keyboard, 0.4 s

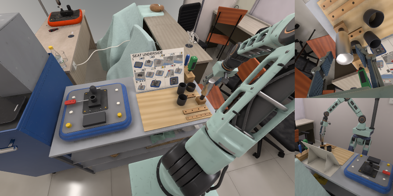R 404 553 566, 2 95 31, -100 0 4, 69. Base. Camera 770, 0 78 62, 100 0 0

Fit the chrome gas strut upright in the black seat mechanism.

> x32
